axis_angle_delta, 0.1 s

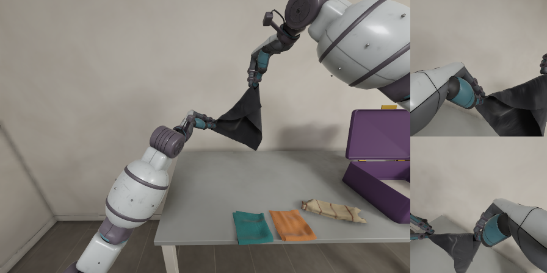R 859 -194 1347, 18 12 -98, 97 15 20, 0, tips 21 54 151, 30 66 154, 6 64 153. L 859 -27 1176, 50 -81 -32, -85 -39 -35, 0, tips 21 -49 154, 33 -63 155, 6 -61 154. Base. Head 0 24. Camera 239 0 1392, 91 0 -41, 0 -100 0

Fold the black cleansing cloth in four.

right position: -0.2 -0.9 -0.4; rotation: 0.89 0.00 -0.45 1.1; thumb: 0.4 1.9 -0.8; index: -0.1 -1.4 -0.6; middle: 0.0 -0.6 -0.3
left position: 0.2 1.0 2.0; rotation: 0.89 0.45 0.00 7.8; thumb: 0.4 -2.9 -1.2; index: -0.5 1.9 -0.8; middle: 0.0 0.8 -0.4
base: 0.0 0.0 0.0
